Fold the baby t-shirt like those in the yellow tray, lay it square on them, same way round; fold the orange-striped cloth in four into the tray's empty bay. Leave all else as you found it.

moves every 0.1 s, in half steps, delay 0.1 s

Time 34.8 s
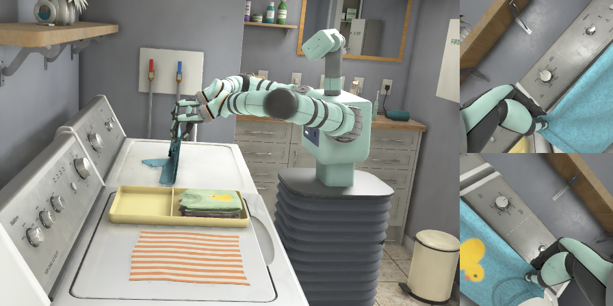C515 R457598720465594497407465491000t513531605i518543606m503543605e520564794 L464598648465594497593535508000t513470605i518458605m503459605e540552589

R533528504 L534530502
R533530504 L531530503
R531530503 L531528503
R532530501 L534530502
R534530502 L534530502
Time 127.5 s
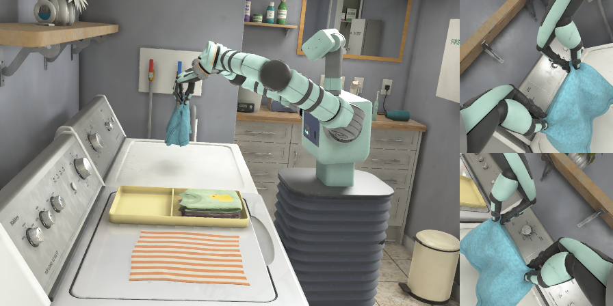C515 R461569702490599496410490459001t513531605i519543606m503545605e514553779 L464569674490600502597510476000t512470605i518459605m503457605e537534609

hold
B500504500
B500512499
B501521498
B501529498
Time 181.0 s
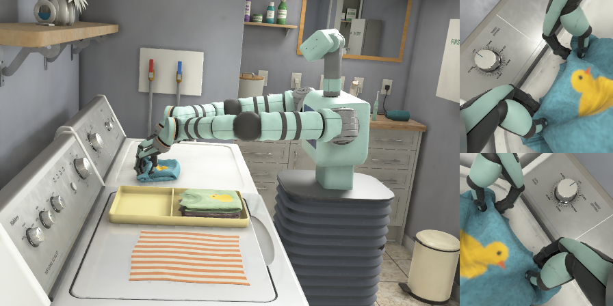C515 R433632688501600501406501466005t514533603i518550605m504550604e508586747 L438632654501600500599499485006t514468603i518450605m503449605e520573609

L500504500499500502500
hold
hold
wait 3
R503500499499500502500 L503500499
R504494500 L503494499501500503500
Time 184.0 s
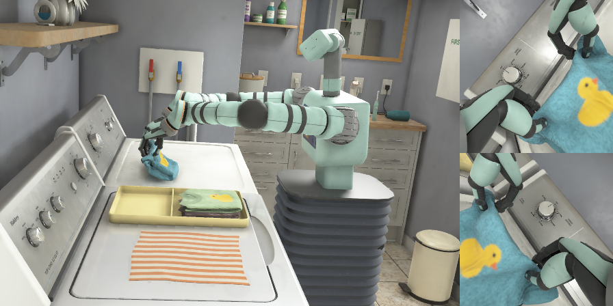C515 R437614689492600497406491467004t515533603i518550605m504549604e508580757 L441614654491600502598509485006t514468603i518450605m503449604e522563601

R517468503 L514468500501500506500
R518470502498500503500 L515470502501500506500
R516474501498500503500 L516474501
R513480501 L515480502501500503500
R512486500499500502500 L511486502
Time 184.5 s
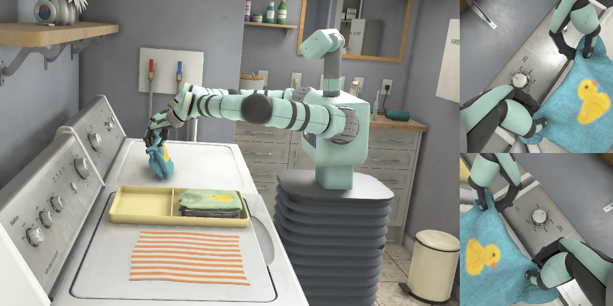C515 R441606690488599495406487467004t515533603i518550605m504549604e509577761 L445606654487599502598513485006t514468603i518449605m503449604e525558597

R507492500 L506492501
hold
hold
L503500499
hold
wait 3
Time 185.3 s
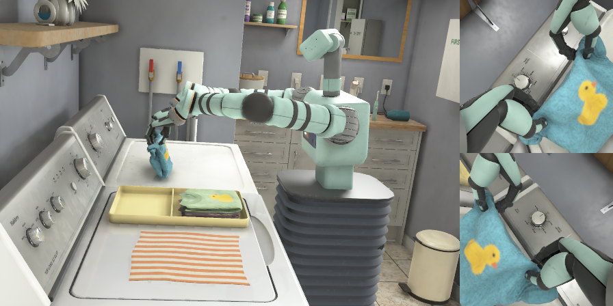C515 R442605689487599495407486467004t515533603i518550605m504549604e509576762 L446605655486599502598514485006t514468603i518449605m503449604e525557596

R509494501 L509494501
R515486502 L515488502
R524480503 L522482502
R531480503 L529478502e512474489
R537482502 L536482503e513474487
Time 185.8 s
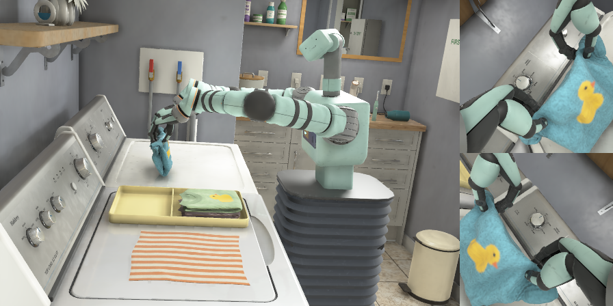C515 R446602690487599495407486467004t515533603i518550605m504549604e509575763 L449602655486599502598514485006t514468603i518449605m503449604e526555595

R540486504 L538486503e511484486
R542496505502500501500 L538494503
R542502505 L540502504499500502500
R542510505499500502500 L543512503
R543516503 L543514503501500503500
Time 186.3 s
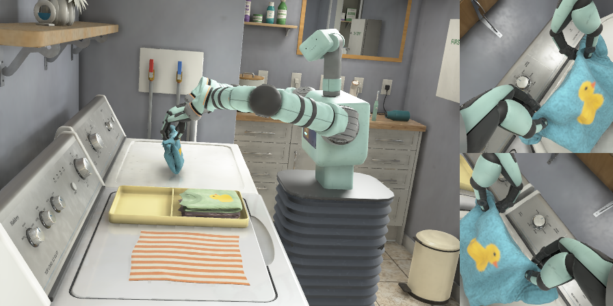C515 R456600691486599495407485467004t515533603i518550605m504549604e511573769 L459600656485599502598515485006t514468603i518449605m503449604e530550590

R540520504 L542518505
R538520503500500500500 L538520503
R534524502 L534524502
R531528503499500502500 L531528503500500500500
R531530503e508510514 L531532503
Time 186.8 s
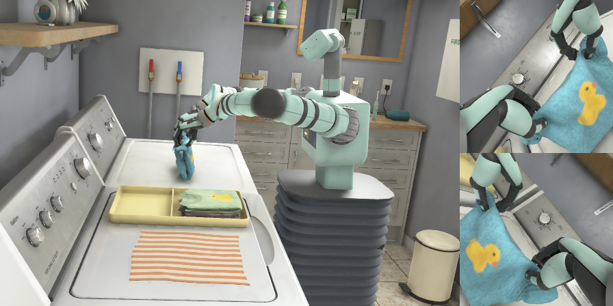C515 R466606692485599495407484467004t515533603i518550605m504549604e513576773 L469606657484599502598516485006t514468603i518449605m503449604e532551586

R530532505 L531534503
R529534502t500511496 L531534503501500503500
R529536502 L530534505
R529534502m500495499 L528532504
R531530503 L529532502
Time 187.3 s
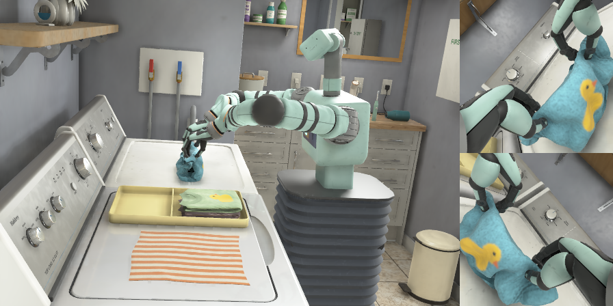C515 R474616692484599494407483467004t515533603i518550605m504549604e515580776 L477615658483598503597518485006t514468603i518449605m503449604e532556585

R531530503 L531532503
R531530503t500512496i499490497 L533530504
R533530504 L534530502
R531530503 L531530503
R531528503t500513495i499489496m500494498 L531526503e497512501
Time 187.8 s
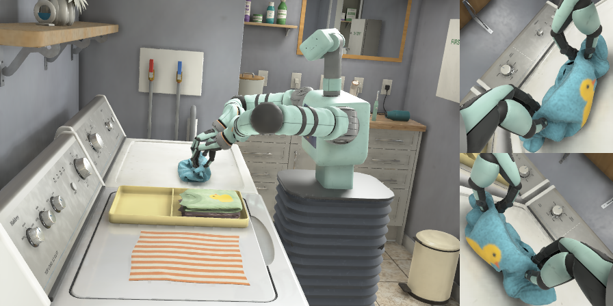C515 R482624693484599494407483467004t515533603i518550605m503549605e517586778 L486624658483598503597518485006t514468603i518449605m503449604e531562584

R529522502 L529522502
R522516502 L522518502
R518512502 L518512502
hold
R504502500
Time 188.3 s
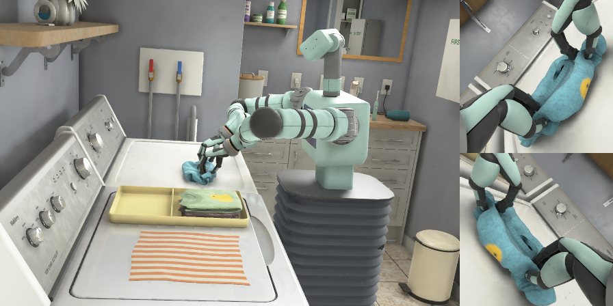C515 R488629694484599494407483467004t515533603i518550605m503548605e518590779 L492629659483598503597518485006t514468603i518449605m503449604e531565584

R503500499499500502500
hold
hold
R504500500501500498500 L506500499499500497500
R508500503502500497500t500510497i500491497m501496498 L510500499t500492498i500507498m501502500
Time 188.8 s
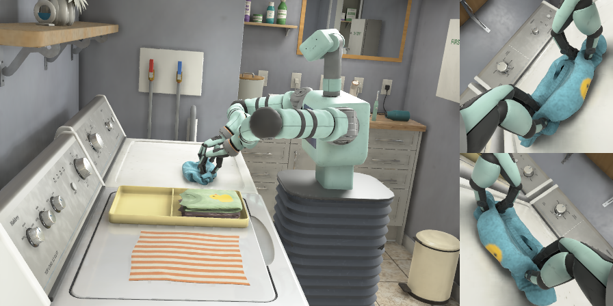C515 R489629694484598494407483467004t515533603i518550605m503548605e519591779 L492629659483599503597517485006t514468603i518449605m503449604e531565584

R510500504503500495500t499499499i500499499m501503499 L510500499500500496500t499503500i500499499m500497500
R510498504503500495500t498496501i500501500m500503500 L510500499499500494500t499507501i500497500m500497500
R508498503500500496500t498489501i500508500m500508500 L510500499499500494500t499514501i500491500m500491500
R508500503500500496500t498493501i500504500m500504500 L510500499499500494500t499509501i500495501m500495501
R510500504503500495500t499490500i500508500m500507500 L508498498499500494500t500510501i500491501m500491501
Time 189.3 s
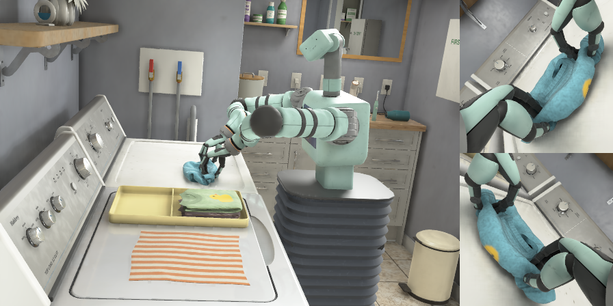C515 R491629695488599496406487467016t513526605i518554605m503554605e518589779 L494629659488599502598512485022t513477604i518443605m503443605e531564584

R510498504503500495500t500498500i500501500m500501500 L508498498t500503500i500494500m500495500
R509498501500500496500t500495500i500505500m500506500 L507500500500500496500t500506500i499490499m500491500
R509500501500500496500t500499500i500501500m500502500 L509500501499500494500t500501500i499495500m500499500
R508500503502500497500t500493500i500507500m500507500 L510500499499500494500t500506500i500495500m500496500
R508500503503500495500t500498500i500501500m500501500 L510500499499500494500t500504500i501500500m500499500
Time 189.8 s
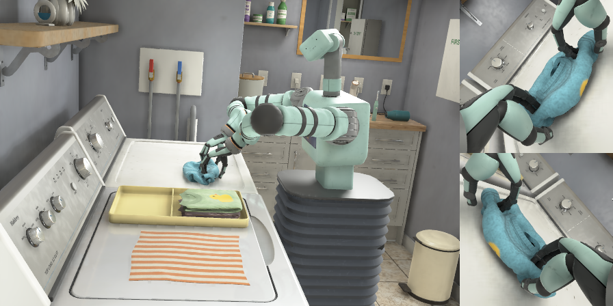C515 R493628695493600497406492467028t512519605i518560605m503560605e518588779 L496628658492600501599508485038t512484604i517432605m503435605e531562584

R508500503501500494500t500494500i500506500m500506500 L507500500499500494500t500507500i500497500m500495500
R508500503500500496500t500491500i500508500m500508500 L507500500i500498500
R508500503502500497500m500508500 L507500500500500496500
R507500500503500495500 L507500500499500494500
R506500499 L506500499
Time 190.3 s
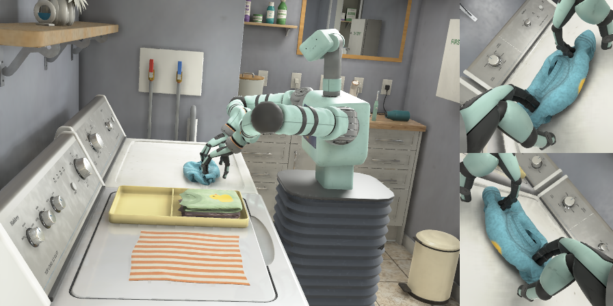C515 R495628696497600499406497467048t512509605i518570606m503570605e518587779 L498628658497600501599503485049t512492604i518429605m503430605e531561584

hold
R502500501
hold
R502498501t500503500i500498500m500497500 L502498501t500496500i500503500m500503500
R502492501i500499500m500499500 L503492499t501497500i500502500m500501500
R500484500t501508500i500495500m500498500 L501484498501500498500t501492500i500505500m500502500
R499474502501500498500t500503500i500496500m500497500 L499476497t500497500m500503500
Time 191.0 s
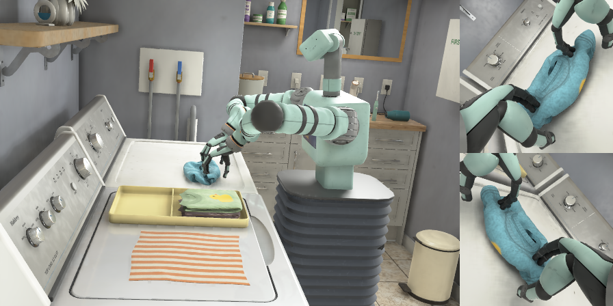C515 R495627696498600500406498467047t512510605i518569606m503569605e517586779 L498627658498600500599502485046t512490604i518431605m503431605e531560584

R497468505t500505499i500496499 L497468493499502497500t500495500i500504500
R495466508499498497500t500499500i500499500 L496466491t500501500i500501500
R494468513499494497500t500499500m500499500 L497468486500506500500
R496468521500492500500 L499470478500508500500
R496472528502492501500 L502472471500508500500
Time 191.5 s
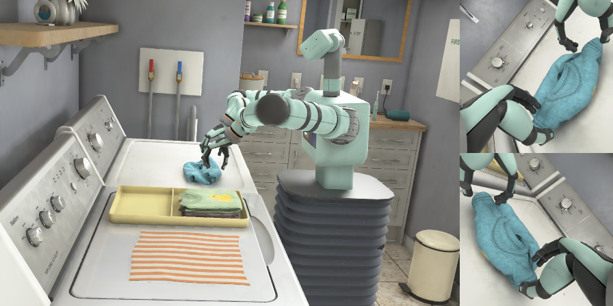C515 R493619698500600500406500465040t513514605i518565605m503566605e517579781 L497619656500600500598500482039t513486605i518435605m503434605e535554581

R498476534500492500500 L504476467500508500500
R499480535500492500500 L505480465500508500500
R498488529500494500500 L505486470500506500500
R499492521500496500500 L504492479500504500500e522488483
R500496512 L502496489
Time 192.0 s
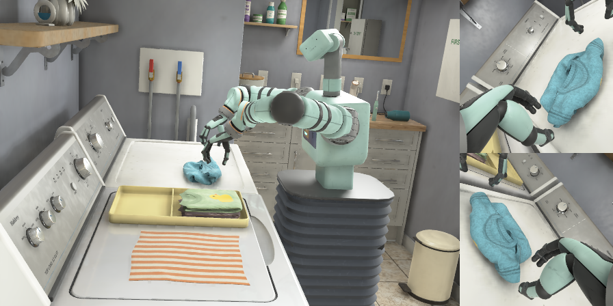C515 R492613706500600500409500458040t513513605i518565606m503566605e523575790 L498613647500600501597500475040t513487605i518435605m503434605e544551572

hold
L503500499
hold
hold
hold
R503502499500504500500t500497500i500503500m500503500 L501502503500498500500t500503500i500497500m500497500
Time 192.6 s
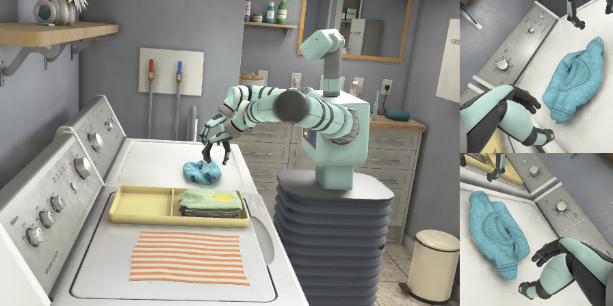C515 R492612708500600500410500457040t513513605i518565606m503566605e524574792 L498612646500600500597500475040t513487605i518435605m503434605e545550571

R504502498500510500500 L498502503500496500500
R505502496500518500500 L498502503499494502500
R503504495500524500500 L498504503499492502500
R503506495502526501500 L497506505500492500500
R503508495502528501500 L497508505500490500500
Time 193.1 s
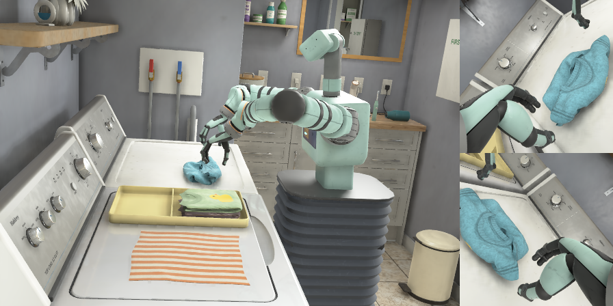C515 R492613707500600500404500472045t512511605i518568606m503569605e522573789 L497613647499600500598501480045t513489605i518432605m503432605e544550573

R503510495500528500500 L497510505500490500500
R503512495500528500500 L497512505500490500500
R502514497499530502500 L498512503500490500500
R504514498499530502500 L499514502500490500500
R505516496500528500500 L500516504500490500500
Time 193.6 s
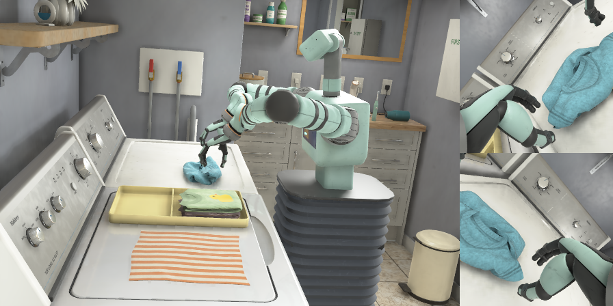C515 R493616706500600500400500500046t512511605i518568606m503569605e517571782 L495616648500600500599500489045t513489605i518432605m503431605e540551576

R502520497500528500500 L500518504500490500500
R502524497500524500500 L501522503500492500500
R504528498501518498500 L500524500499494502500
R503532499500514500500 L501528503499494502500
R503536499500512500500 L501530503500494500500
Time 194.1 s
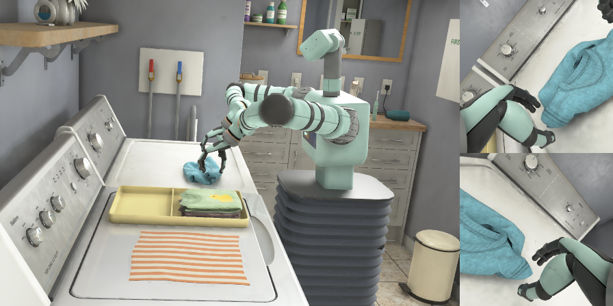C515 R493623705500600500402500522046t512511605i518568606m503569605e513571775 L495622648500600500600500497045t513489605i518432605m503431605e537554579

R501530498500510500500 L502526501500496500500
R501520498500508500500 L502518501500498500500
R503510499 L503510499
hold
hold
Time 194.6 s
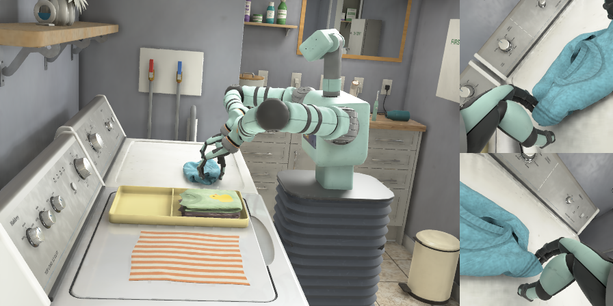C515 R493629705500600500404500529046t512511605i518568606m503569605e512574772 L495627648500600500600500500045t513489605i518432605m503431605e535558580

hold
Rt500502500i500498500m500497500 L502500501t500498500i500502500m500503500
Rt500505500m500499500 Lt500495500m500501500
R503500499t500503500m500498500 L503500502t500497500i500502500m500502500
R503498499t500505500i500495500m500495500 Lt500495500i500505500m500505500
R503498499500498500500t500504500i500495500 Lt500496500i500505500
Rt500504500i500494500m500495500 L502500501t500496500i500505500m500505500
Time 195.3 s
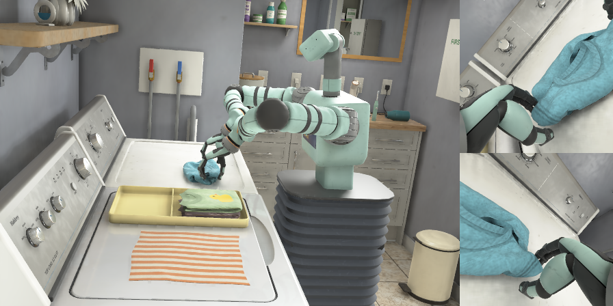C515 R493629705500600500404500528037t513515605i518564606m503564605e512574772 L495627649500600500600500500036t513485605i518436605m503436605e534558580

R503500499t500504500i500495500m500495500 L502500504t500496500i500505500m500505500
R503498499t500504500i500494500m500495500 Lt500496500i500505500m500505500
R503498499500498500500t500504500i500495500m500495500 Lt500496500i500505500m500505500
Rt500504500i500494500m500495500 Lt500496500i500505500m500505500
R501500498t500505500m500495500 L503500502t500495500i500505500m500505500
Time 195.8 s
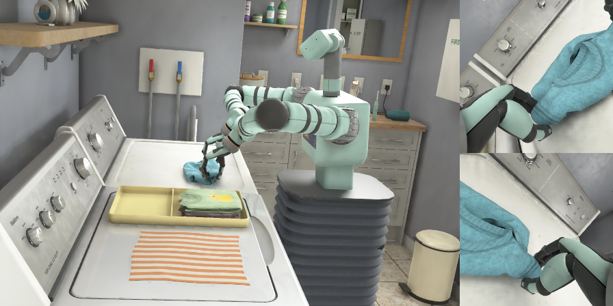C515 R493628704500600500404500527023t513521605i518556606m503557605e512574772 L495627649500600500600500500023t513479605i518444605m503443605e534558581

R501498498t500505500i500495500m500494500 Lt500495500i500505500m500505500
Rt500505500 Lt500495500i500504500m500504500
R503498499500498500500t500505500i500495500m500494500 Lt500495500i500505500m500505500
Rt500505500 L503500502t500495500i500504500m500504500
Rt500504499i500496499m500498499 Lt500497499i500503499m500501499
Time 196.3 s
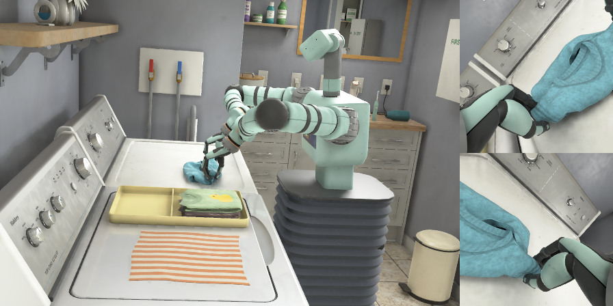C515 R493628704501600500403501526009t513528605i518549606m503549606e512573772 L495627650500600500600500500009t513472605i518451606m503451605e534558581

R503500499t501511497i499492497m500496498 Lt500490497i500507498m500503499
R503498499501498503500t501516494i499489495m500494497 L503500502t501485494i499510496m500505498
Rt501515494i499489496 Lt501485494i499510496m500505498
R502500501500500500500
Lt502487495
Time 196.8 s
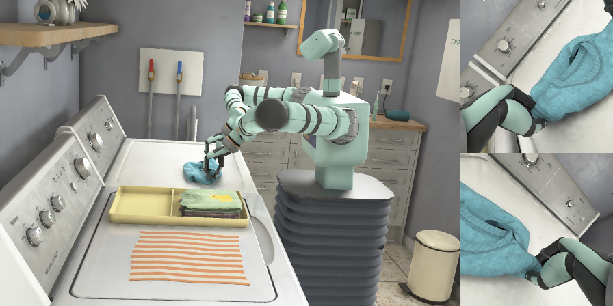C515 R493627704500600500403499525000t513533604i518546605m503545604e512573772 L495627650500600500600500500000t512467603i517453605m503456603e534558581

hold
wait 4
R503494499500498500500 L503494499
R503486499500494500500 L501488498
R500478500500492500500 L501480498
R499472502500490500500 L501474498
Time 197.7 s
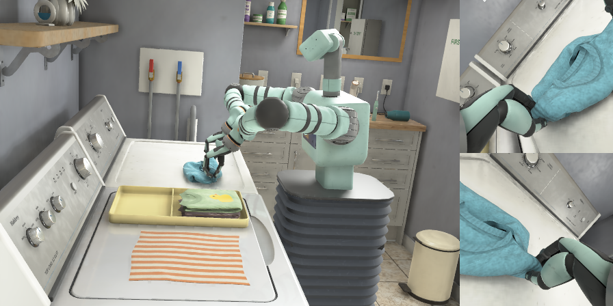C515 R493626704500600500403500523000t513533604i517546605m503545604e512572772 L495626650500600500600500500000t512467603i517453605m503457603e534557581

R499468502500488500500 L501470498
R497466501500486500500 L499466497
R496466502500484500500 L498466496
R493468503500486500500 L495468497
R490468501500486500500 L492470497
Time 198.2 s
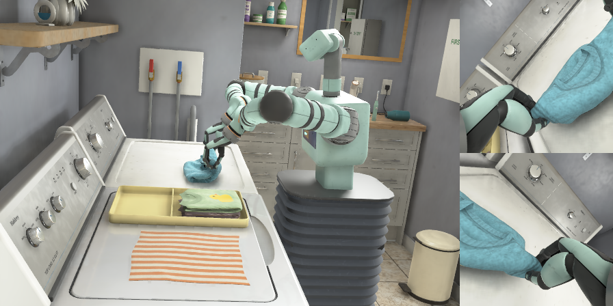C515 R492617704500600500401500511000t513533604i517546605m503545604e514568776 L495617649500600500600500500000t512467603i517453605m503457603e537552580

R486470500500484500500e508502514 L489470498
R483472501499486502500 L488472497
R483476501499488502500 L486474496
R487482502500490500500 L489480498
R491486499500492500500 L494488499
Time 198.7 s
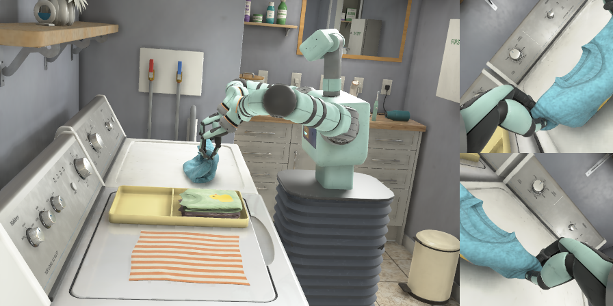C515 R488609704500600500400500498000t513533604i517546605m503545604e516568780 L491609648500600500600500500000t512467603i517453605m503457603e538547579

L497494498
R500498500
R502500501
hold
hold
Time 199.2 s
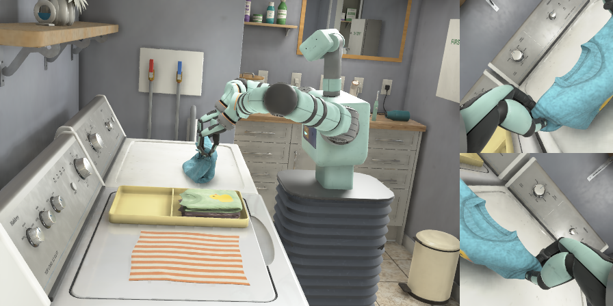C515 R486607704500600500400500494000t513533604i517546605m503545604e516567780 L490607648500600500600500500000t512467603i517453605m503457603e539547579

hold
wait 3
R496492500499498502500 L497492501
R488484500 L489484498501498503500
R479476499500496504500 L482474498500498504500
R472468499501494506500 L476466497499498506500
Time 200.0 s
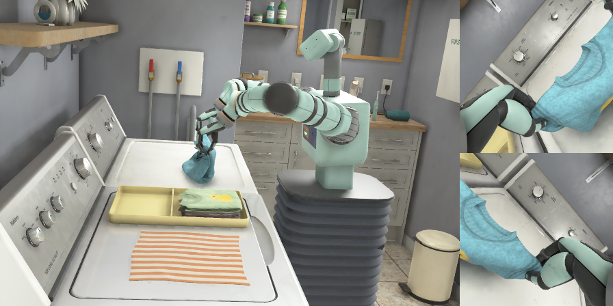C515 R484605704499600500400499493000t513533604i517546605m503545604e516567781 L488605648499600500600501501000t512467603i517453605m503457603e539546579

R468462499500494507500 L473464495500498507500
R466460498499494506500 L468460494500498507500
R466458498499494506500 L468458494500498507500
R465458499499494509500 L467458496500498507500
R465458499499496509500 L467458496500498507500
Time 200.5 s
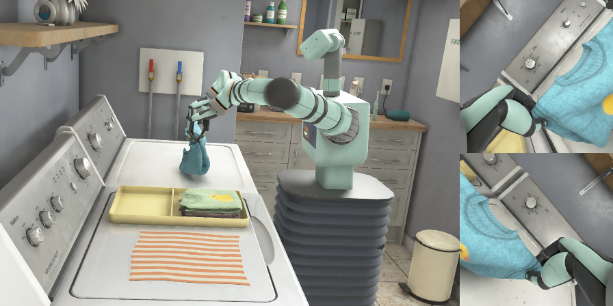C515 R474594704493600499401493487000t513533604i517546605m503545604e516564780 L479594646493600500600507503000t512467603i517453605m503457603e539543580

R463458498499498509500 L467458496499498509500
R464460497499498509500 L465460495499498509500
R466460498497500508500 L465460495499500509500
R466458498497500508500 L465458495499500509500
R466460498499500509500 L465458495499500509500
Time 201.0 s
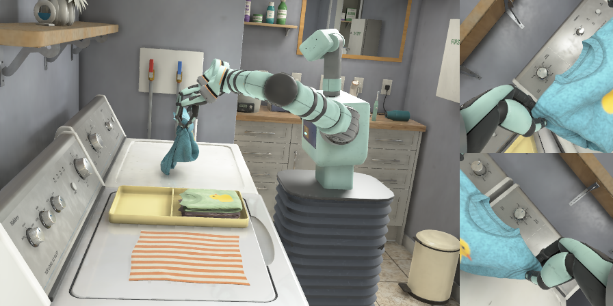C515 R463582703486599498402486486000t513533604i517546605m503545604e515562777 L468582645486599499599514504000t512467603i517453605m503457603e539541583

R468462499499500509500 L467462496500500507500
R471464498499500509500 L472466496500500507500
R478474498 L478474498500500507500
R487482499500500504500 L485482498
R494490501 L494490499e501490506
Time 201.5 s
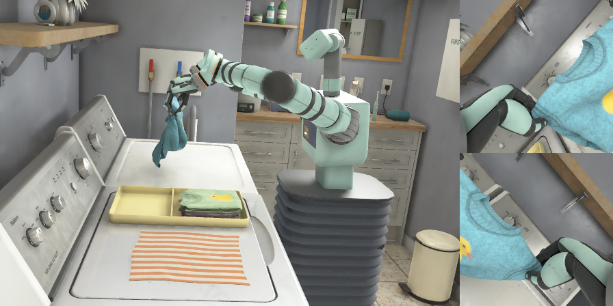C515 R454573703480598497403480486000t513533604i517546605m503545604e513559773 L460573644480598499598520504000t512466603i517453605m503457603e537539585

L500496500499500502500e502490504
hold
R503500499
hold
hold
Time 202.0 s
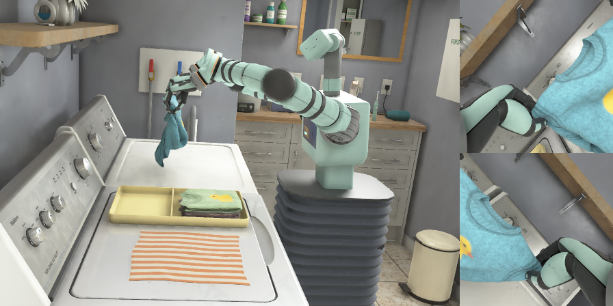C515 R454572703479598497403479486000t513533604i517546605m503545604e513559772 L459572644479598499598521504000t512466603i517453605m503457603e537538586

hold
hold
hold
R506508501 L506508499
R509518501 L509520501
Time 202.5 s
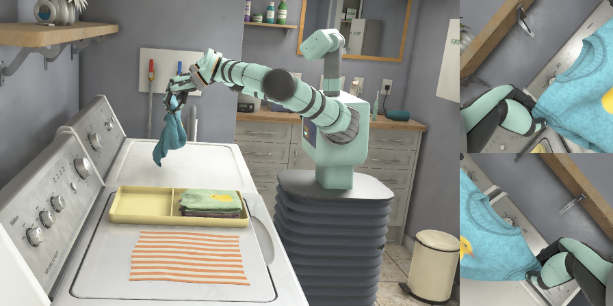C515 R454573703479598497403479486000t513533604i517546605m503545604e513559772 L459573644479598499598521504000t512466603i517453605m503457603e537538586

R513530501 L513530501
R518538502 L518538502
R521544501 L520542503
R522546502 L524546503
R527544502 L527544502
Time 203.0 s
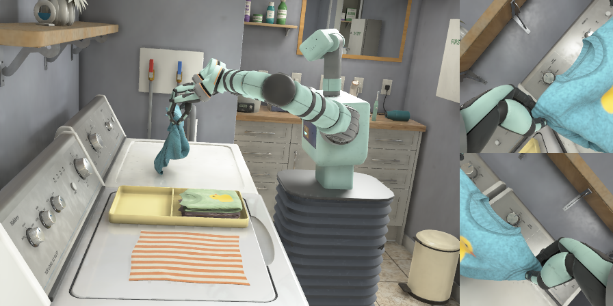C515 R458583703479598497403479486000t513533604i517546605m503545604e514563775 L463583644479598499598521504000t512466603i517453605m503457603e537541584

R530542505e504530512 L529544502
R533542504e506526513 L532542501
R534542502 L534540502
R534540502 L536540503
R536542503 L536542503
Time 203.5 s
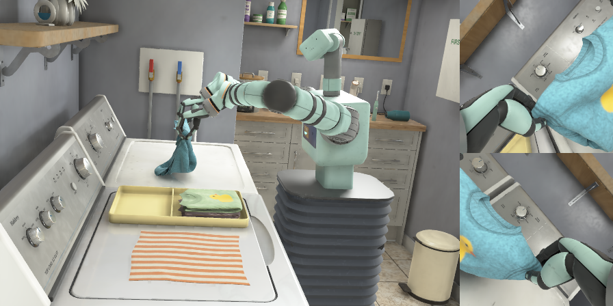C515 R466594704479598497403479486000t513533604i517546605m503545604e516569780 L471594645479598499598521504000t512466603i517453605m503457603e538545581

R536540503 L536540503
R536540503 L536540503
R536540503 L536540503
R536540503 L536540503
R534540502 L536540503
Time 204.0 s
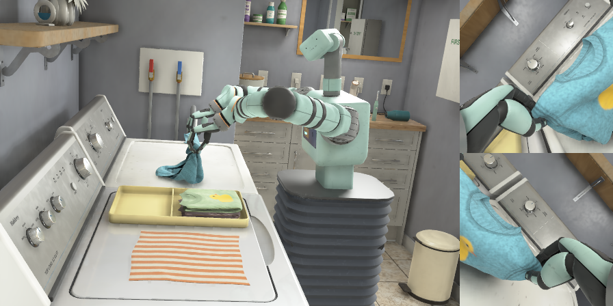C515 R475606705479598497403479486000t513533604i517546605m503545604e518575783 L481606646479598499598521504000t512466603i517453605m503457603e538549579

R534540502 L536540503
R536540503 L536540503
R537538504 L536538503
R537534504 L536534503
R534530502 L536530503
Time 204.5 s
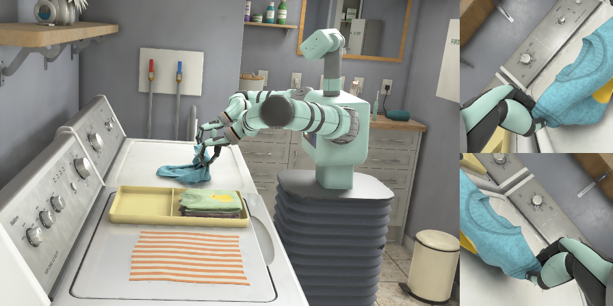C515 R485617706479598497403479486000t513533604i517546605m503545604e520581785 L490617647479598499598521504000t512466603i517453605m503457603e537555578

R527522502 L528524504
R521516501 L520516503
R512508500 Le498498503
L504502500
L503500499
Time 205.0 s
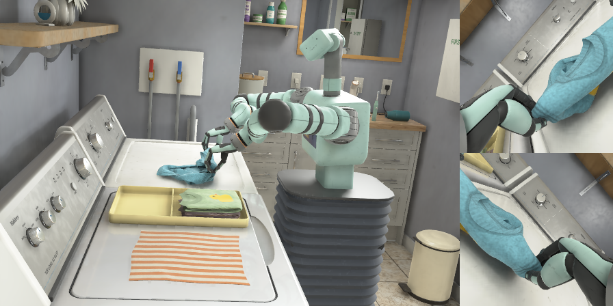C515 R490621706479598497403479486000t513533604i517546605m503545604e521585786 L495621647479598499598521504000t512466603i517453605m503457603e536558579

hold
hold
hold
hold
hold
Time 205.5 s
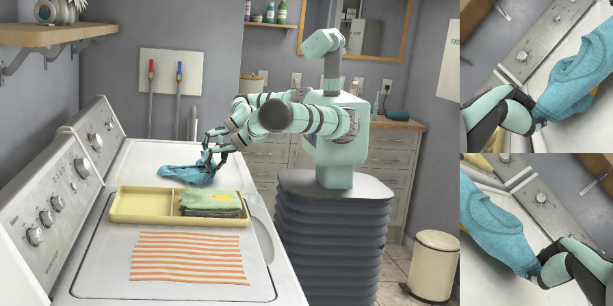C515 R490621706479598497403479486000t513533604i517546605m503545604e521585786 L495621647479598499598521504000t512466603i517453605m503457603e536558579

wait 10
L502500501501500498500t502489496
L502502501500500496500t501495498i500505498m500497501
L502502501500500496500t500507501i501495500m500489502
L500500500500500496500t500506501i501496500m500493502
L500500500t500512501i500491500m500490501
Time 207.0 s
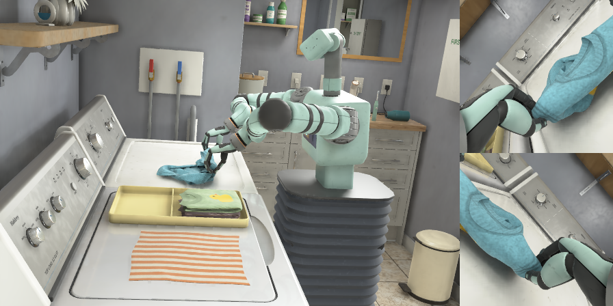C515 R490621706479598497403479486000t513533604i517546605m503545604e521585786 L495621647482598499598518504003t512468603i517452605m503453604e536558579

L502500501499500497500t500505501i500496501m500497501
L502502501500500496500t500507500i500493500m500493500
L500502500500500496500t500502500i500498500m500498500
L500500500500500496500t500507500i500493500m500493500
L502500501500500496500t500502500i500498500m500498500
